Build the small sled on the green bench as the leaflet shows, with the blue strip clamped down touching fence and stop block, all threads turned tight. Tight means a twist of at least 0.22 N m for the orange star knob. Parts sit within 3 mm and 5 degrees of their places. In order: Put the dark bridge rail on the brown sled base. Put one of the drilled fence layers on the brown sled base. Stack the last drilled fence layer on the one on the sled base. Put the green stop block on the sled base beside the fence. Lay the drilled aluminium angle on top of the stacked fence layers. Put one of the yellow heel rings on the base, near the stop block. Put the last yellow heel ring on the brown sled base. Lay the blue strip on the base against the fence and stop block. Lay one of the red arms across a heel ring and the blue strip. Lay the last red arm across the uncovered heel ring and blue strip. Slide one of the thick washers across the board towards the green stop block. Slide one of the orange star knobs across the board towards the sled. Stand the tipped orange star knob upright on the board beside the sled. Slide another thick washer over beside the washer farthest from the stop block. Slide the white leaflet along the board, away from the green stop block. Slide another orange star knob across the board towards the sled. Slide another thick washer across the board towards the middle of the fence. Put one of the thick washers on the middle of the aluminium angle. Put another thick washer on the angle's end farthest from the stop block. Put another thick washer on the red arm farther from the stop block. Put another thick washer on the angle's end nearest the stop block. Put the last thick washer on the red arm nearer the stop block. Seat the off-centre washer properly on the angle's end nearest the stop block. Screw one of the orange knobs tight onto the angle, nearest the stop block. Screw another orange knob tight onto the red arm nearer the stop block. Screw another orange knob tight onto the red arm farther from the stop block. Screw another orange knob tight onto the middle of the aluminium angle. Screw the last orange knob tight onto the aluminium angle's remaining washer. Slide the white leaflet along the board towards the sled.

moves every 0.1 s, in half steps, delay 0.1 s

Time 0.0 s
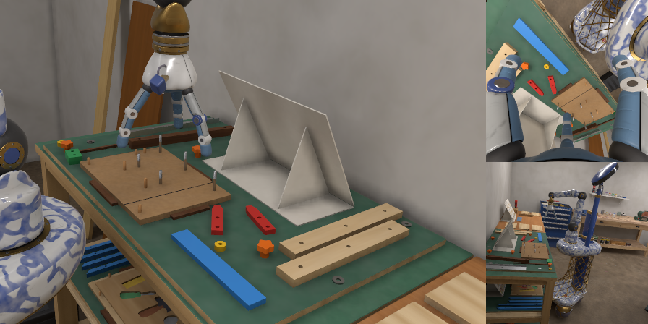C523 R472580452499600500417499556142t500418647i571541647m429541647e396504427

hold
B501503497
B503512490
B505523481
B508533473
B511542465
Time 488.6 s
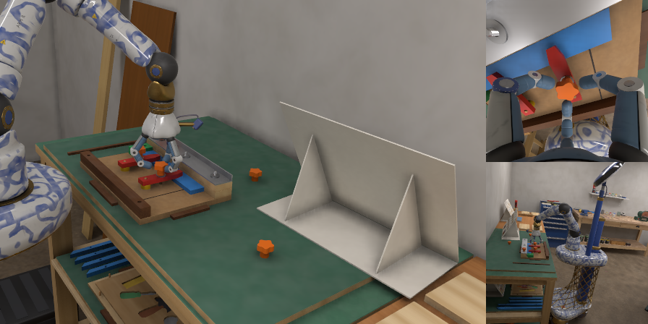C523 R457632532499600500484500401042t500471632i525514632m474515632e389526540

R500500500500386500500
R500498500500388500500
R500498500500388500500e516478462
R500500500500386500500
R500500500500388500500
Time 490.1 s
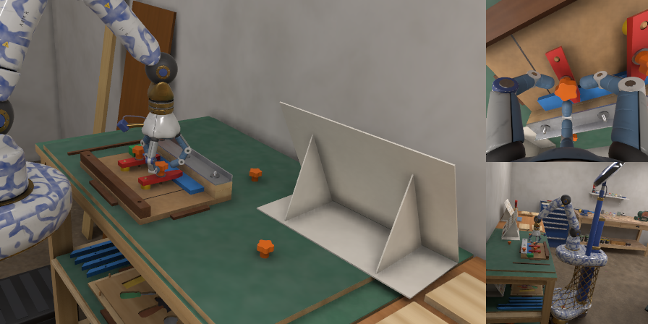C523 R457632532500600500514500599043t500471633i526515632m474515632e402512513

R500500500500386500500
R500498500500386500500
R502498499500388500500
R500500500500388500500
R500500500500386500500
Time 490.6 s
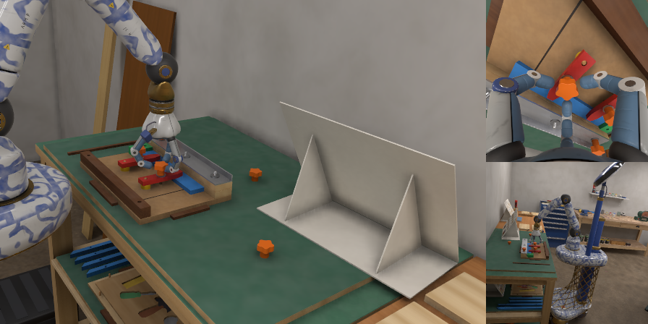C523 R457632532499600500421499561043t500471633i526515632m474515632e405512507

R500500500500388500500
R500500500500394500500e505498490
R500500500500434500500
R500498500500476500500
hold
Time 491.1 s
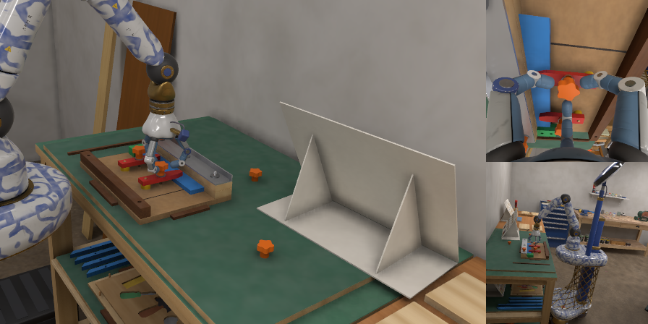C523 R457632532499600500403499475043t500471633i526515632m474515632e407511504

hold
R500500500500504500500t500504500i498499500m502499500
R500500500500508500500t500509500i493496500m507496500
R500500500500510500500t500502500i497498500m503498500
R500500500500510500500t500502499i496498499m503498499
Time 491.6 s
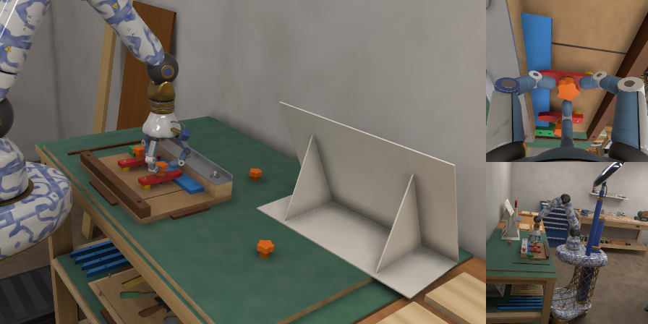C523 R457632532499600500403499475038t500474633i524514632m476514632e407511504

R500500500500512500500t500505497i493496496m507496496
R500500500500518500500t500510495i488493493m512493493
R500500500500536500500m510494494
R499500498500560500500t500505498i493496496m506496497
R497500499502586499500
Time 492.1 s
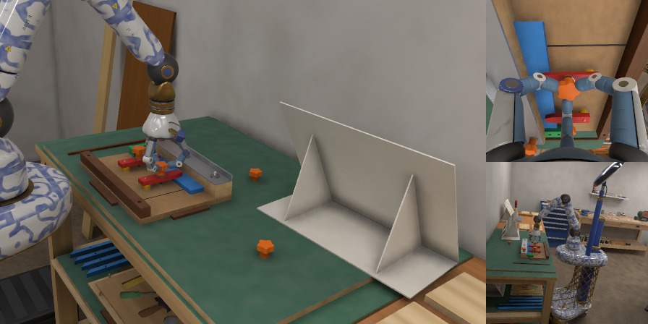C523 R457632532499600500400499494029t500478631i520511631m481511630e407512505

R498500501500604500500t500506498i492496496
R498500501501612502500t500507497i491496495m508496496
R498500501501614502500t500508496i490495494m509495495
R498500501500614500500i489495494
R498500501500614500500e486504526
